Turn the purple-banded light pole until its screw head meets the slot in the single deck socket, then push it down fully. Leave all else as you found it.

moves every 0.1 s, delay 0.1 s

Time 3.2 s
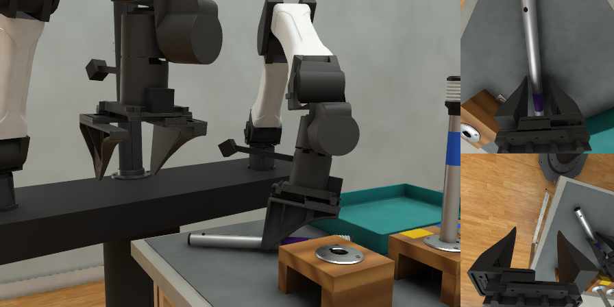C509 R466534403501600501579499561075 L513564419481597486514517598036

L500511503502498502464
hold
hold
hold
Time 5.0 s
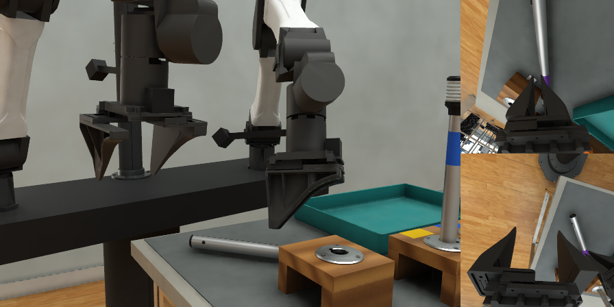C509 R466534403501600501579499561075 L515552406498592462533537587001

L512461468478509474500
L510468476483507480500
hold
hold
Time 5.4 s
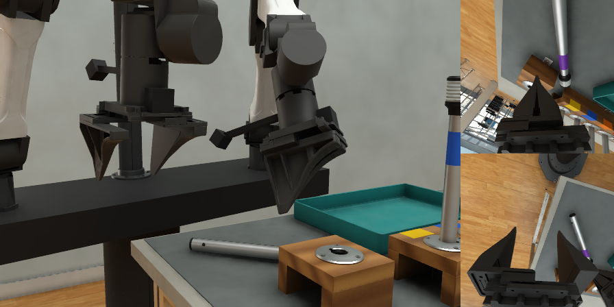C509 R466534403501600501579499561075 L517544398511584447547543577000

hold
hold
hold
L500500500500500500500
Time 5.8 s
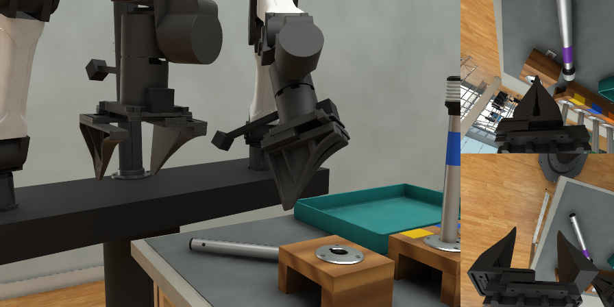C509 R466534403501600501579499561075 L518543397515582444550543576000

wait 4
L498507509507498504518
L497514518515497507537
L495519525521495510500
L492522528526494513533
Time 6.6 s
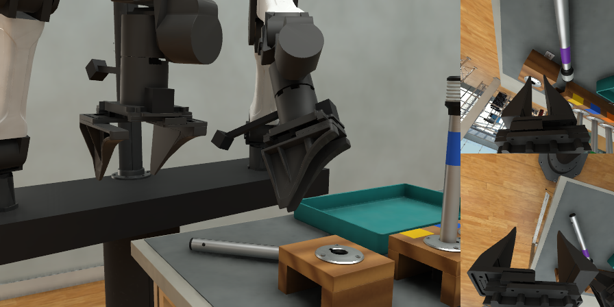C509 R466534403501600501579499561075 L518544398514584447549541577033

L492525531529493514500
L493527534531492514500
L494526534531492514500
L494525532530492513500
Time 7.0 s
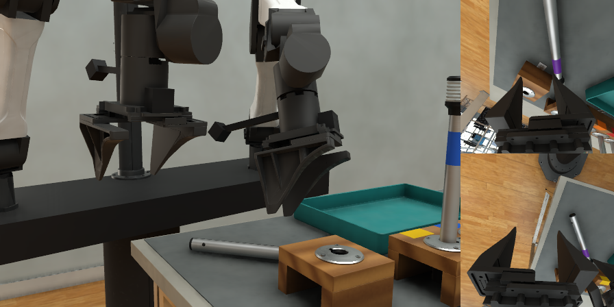C509 R466534403501600501579499561075 L516547402508593463542530585055

L495524527527493513500
L496524523524493512500
L497524518520494510500
L499523514516494508500
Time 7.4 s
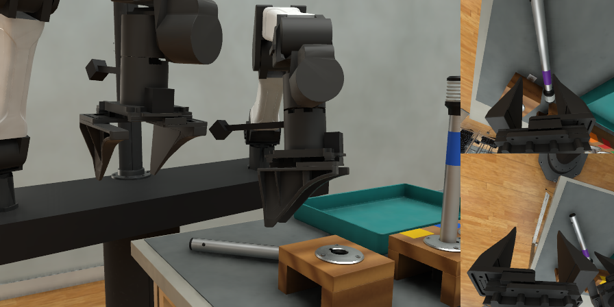C509 R466534403501600501579499561075 L515552405500598482536517592055

L499518511
L499513508
hold
hold
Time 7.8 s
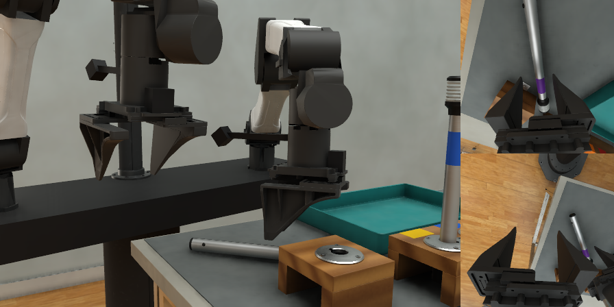C509 R466534403501600501579499561075 L515556408497600491533509594055

hold
L501505500
hold
hold
L500518496501497503490
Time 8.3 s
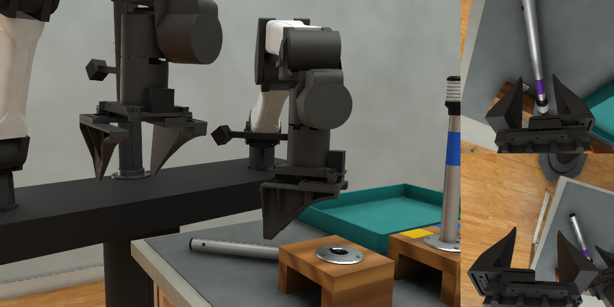C509 R466534403501600501579499561075 L515556408496600492533509594055

L498529494501496503481
L498537495501495503500
L499541497502495503500
L499541502
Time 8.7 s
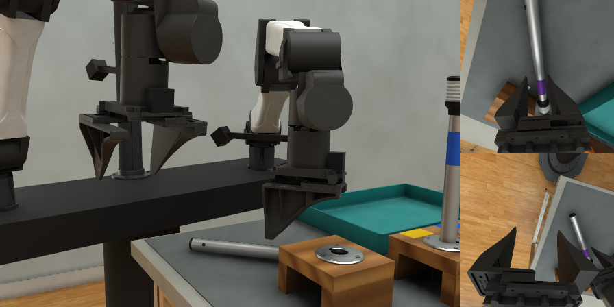C509 R466534403501600501579499561075 L515557407496599491532510594036

L500535503
L500526501502497502500
hold
hold
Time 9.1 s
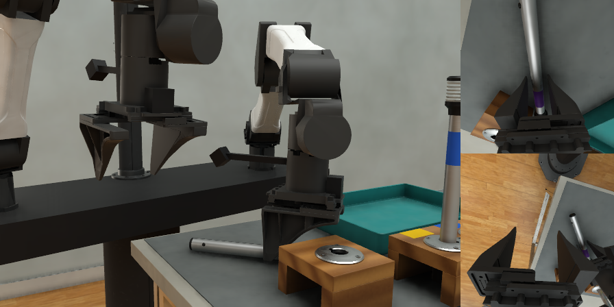C509 R466534403501600501579499561075 L514565409495600494530508595036

hold
hold
L501511500501498502464
hold
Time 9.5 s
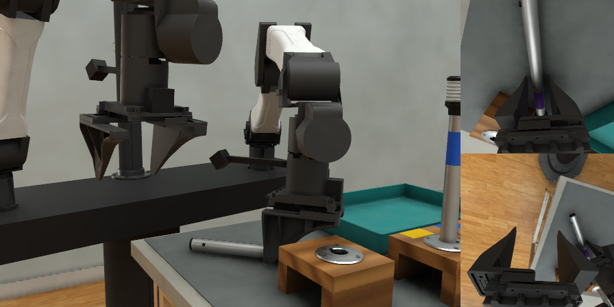C509 R466534403501600501579499561075 L514565408495600493530508595035

hold
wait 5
L505495497495502499500
L509480494488506496500
L511467498482511493500
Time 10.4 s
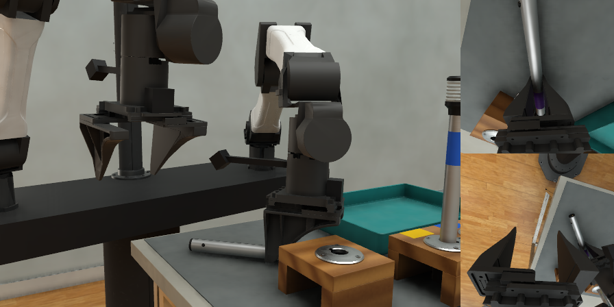C509 R466534403501600501579499561075 L514565408495600492529509595018

L511457502477516490500
L510452501473520487500
L508451493470522487500
L509456483468523486500
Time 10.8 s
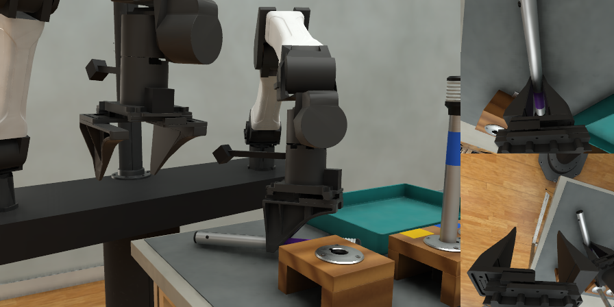C509 R466534403501600501579499561075 L515561412497599485537515592018

L510465475469523486500
L511471469469522487500
L512471464470521488500
L512466460469521488500
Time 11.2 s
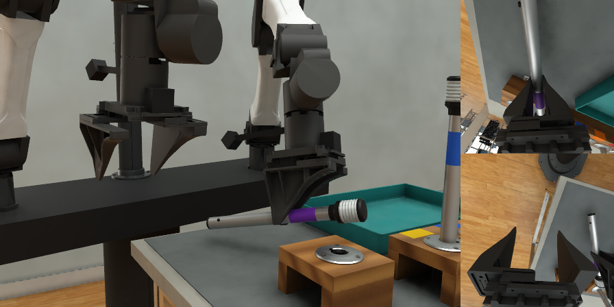C509 R466534403501600501579499561075 L517553411502593464554529579018

L511458456468520487500
L510449454466520486500
L510444454466520486500
L510440456465519486500
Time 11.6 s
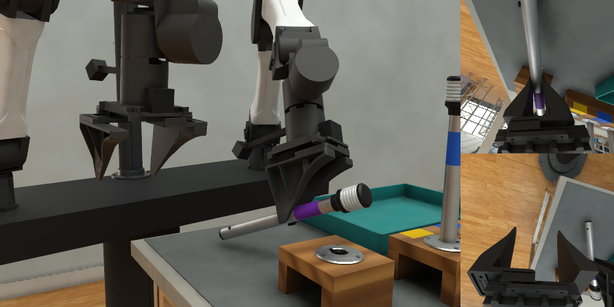C509 R466534403501600501579499561075 L519550404503585447568538563018

L510437458466519485500
L511435461466518485500
L511433464466518484500
L510431466466518484500
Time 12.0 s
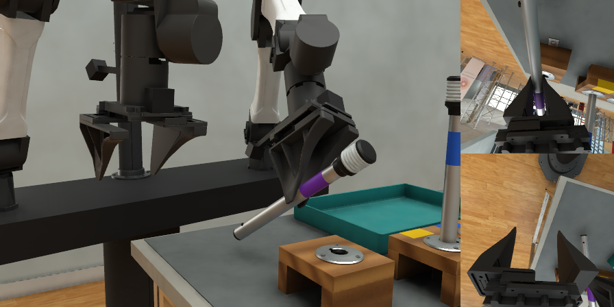C509 R466534403501600501579499561075 L521540394501570429580542543018

L509430469465518483500
L507431472465518483500
L506432475465518483500
L505434478466519482500
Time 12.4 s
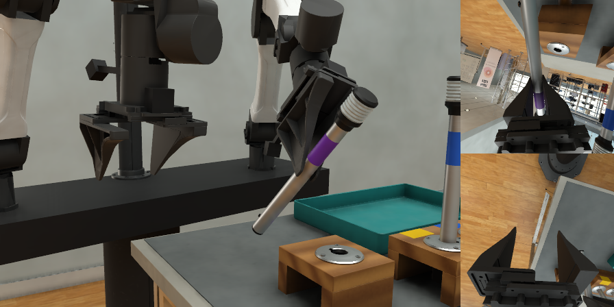C509 R466534403501600501579499561075 L523529387498552415589539522018

L504438480466519482500
L504451481468519482500
L504464482470519482500
L505473483472519482500
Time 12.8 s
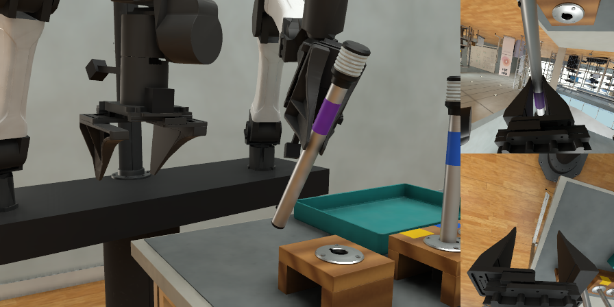C509 R466534403501600501579499561075 L524520382490534406595531501018

L505478485473518482500
L506485485475516484500
L505495487479514486500
L505503490483511488500
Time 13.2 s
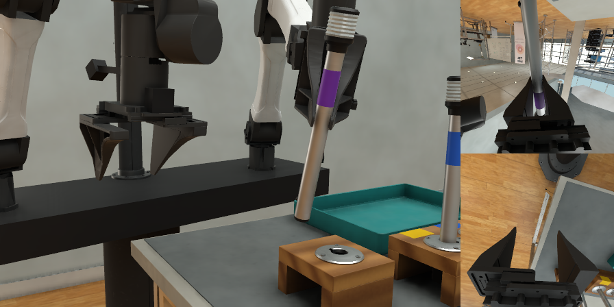C509 R466534403501600501579499561075 L525512379480516403597517483018

L505505492487509490500
L505502493489507492500
L506497494490505494500
L506495494491503495500
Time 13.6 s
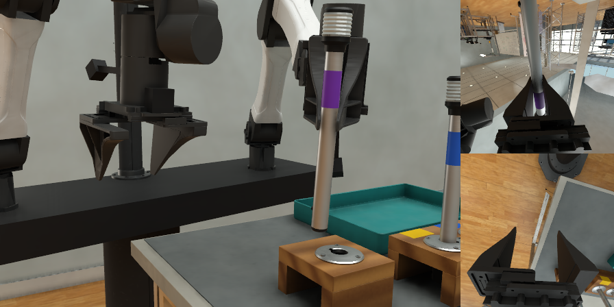C509 R466534403501600501579499561075 L526514377474507404596507474018

L506495495
hold
hold
hold
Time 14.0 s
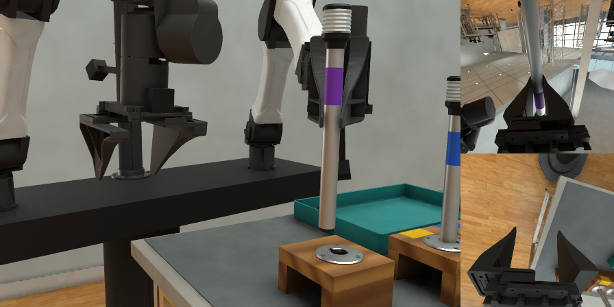C509 R466534403501600501579499561075 L527513376472504404596504472018

L504499497496501498500
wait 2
L507504497497500498500
L510508497497499498500
L512510497497498498500
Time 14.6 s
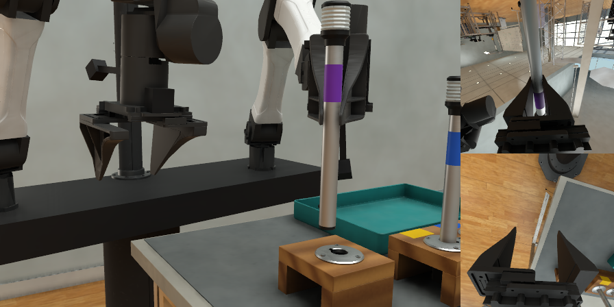C509 R466534403501600501579499561075 L527512376471503404596503471018

L514512497498497498500
L515513498498497498500
L514513499498497498500
L513513499
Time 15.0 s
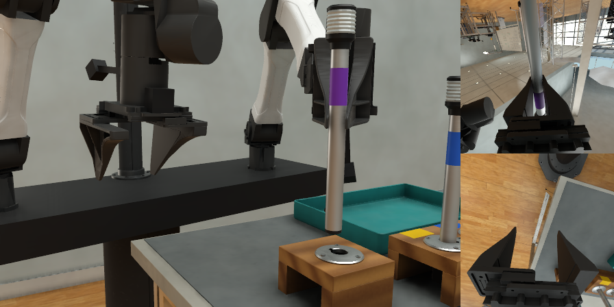C509 R466534403501600501579499561075 L529513375472502404596502473018

L512513499
L510513499
L508512499499498499500
L507511499
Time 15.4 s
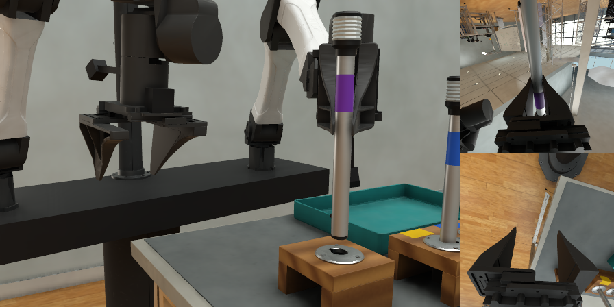C509 R466534403501600501579499561075 L530515376474502404596502474018

hold
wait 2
L504506500
L501505500498499499500
L500509500499499499500
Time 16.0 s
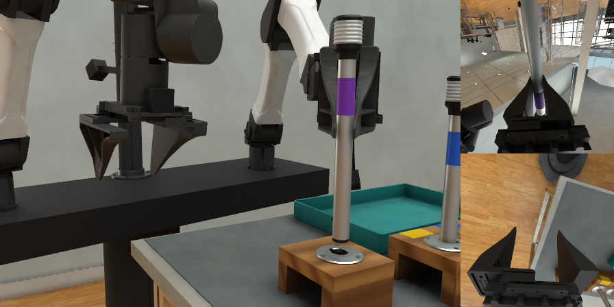C509 R466534403501600501579499561075 L531515376474502404596502474018

L500512500
L500513500
L501513500499498499500
hold
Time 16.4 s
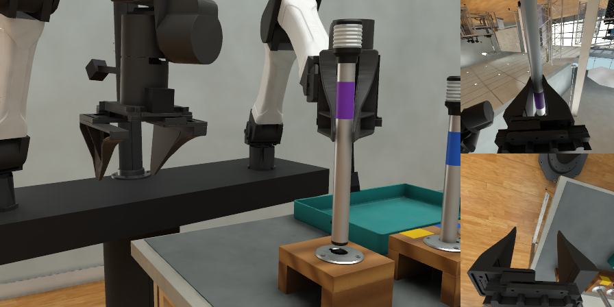C509 R466534403501600501579499561075 L530517376474503404596502474018

L502512499
L502513499
L502516499500499499500
L502524500502499500500
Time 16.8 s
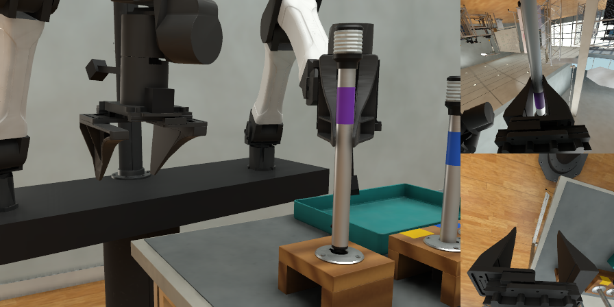C509 R466534403501600501579499561075 L530518376474503403597502474018

L501533502505499501500
L500541504508500502500
L498549506511500502500
L498550506
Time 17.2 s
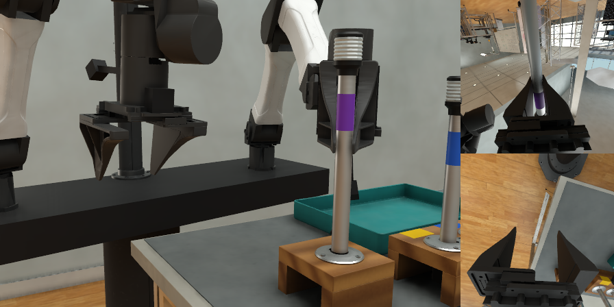C509 R466534403501600501579499561075 L530520376474503403597503474018

L497547506509500502500
L499541504506500501500
L500535503503499500500
L500530502
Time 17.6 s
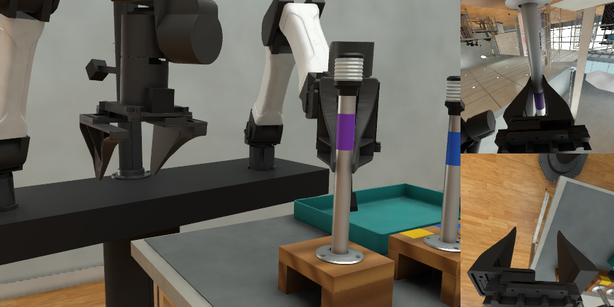C509 R466534403501600501579499561075 L530526376475506404597504475018

L500525502
hold
hold
L498581521520500505500
L495637542538501509500
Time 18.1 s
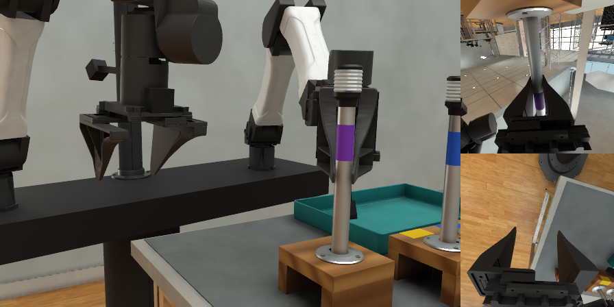C509 R466534403501600501579499561075 L530528377475506403597503475018

L490680567554501512500
L483716593570501516500
L476740622584500519500
L471757647596500521500
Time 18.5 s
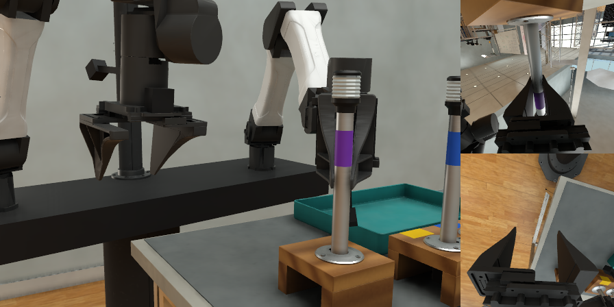C509 R466534403501600501579499561075 L531532377474505404597503474018

L470754652597500521500
L472745646594500521500
L480706612577500517500
L489658574556500512500
L496598541535499508500
L502537514514499504500
L505485500497499500500
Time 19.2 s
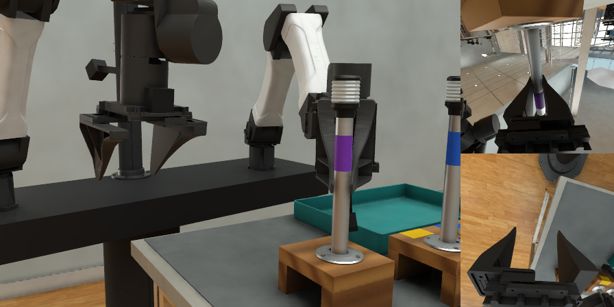C509 R466534403501600501579499561075 L530534377474505404597503474018

L506441492483499497500
L506435492481499496500
L506441493
L505464495490499498500
L505486497496499499500
L504491497498499500500
hold
L505491497
hold
L504491497498499500540
L504495498499499500540
L503499500500500500531
L503496505499500500500
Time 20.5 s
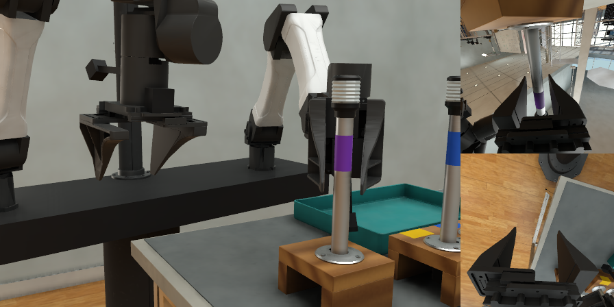C509 R466534403501600501579499561075 L531531376474502403597502474051

L504492511498501499500
L505489518
L506487525499501499500
L508482531500501499500
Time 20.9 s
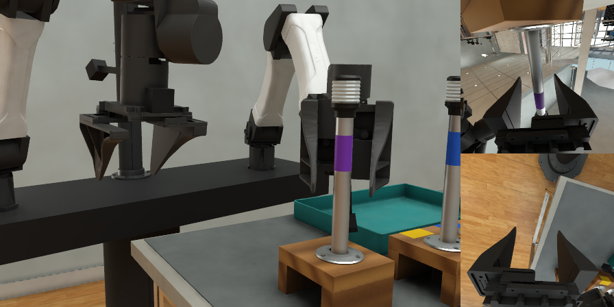C509 R466534403501600501579499561075 L531532377474503404597503474060

L509474535500501499500
L510465538
L511462541
L511464538499501499500
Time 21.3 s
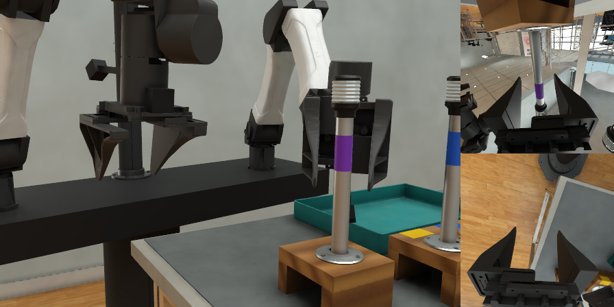C509 R466534403501600501579499561075 L533530385474505404597504474060

L510470533
L506480524500501499500
L503490517
hold
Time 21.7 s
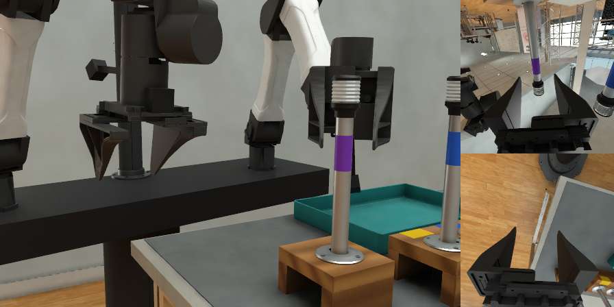C509 R466534403501600501579499561075 L536520393475503403597502475060

hold
L500502507
hold
hold
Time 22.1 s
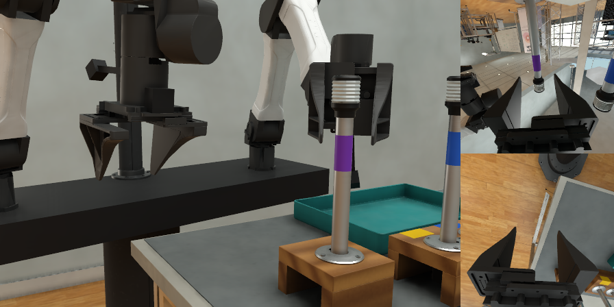C509 R466534403501600501579499561075 L536520395474503403597503474060

L501499506501500499500
hold
hold
hold
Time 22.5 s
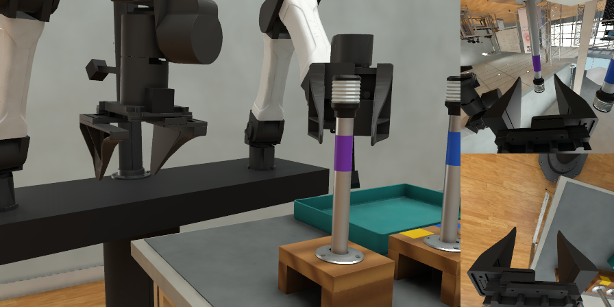C509 R466534403501600501579499561075 L536520395474503404597503474060

hold
hold
hold
hold
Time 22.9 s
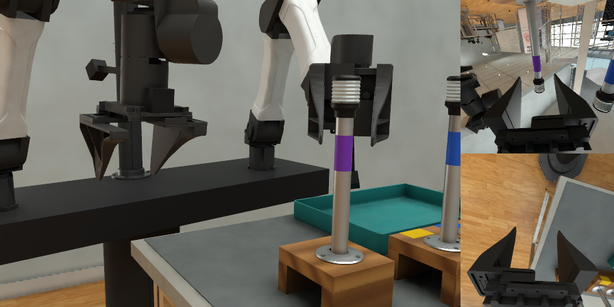C509 R466534403501600501579499561075 L536520395474504404597503474060

done
